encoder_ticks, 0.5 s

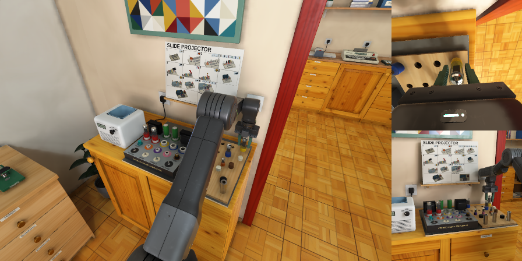R joints 46 67 38 0 76 4, 511 -558 63, 0 0 -100, -76 -65 0, 40. Torso joints 480. Base. Camera -87 -37 689, 75 -31 -58, -38 -92 0
2569,2808,2475,2049,2908,2090,40,480,0,0,2048

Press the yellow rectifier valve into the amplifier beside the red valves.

2569,2811,2474,2049,2906,2090,0,480,0,0,2048
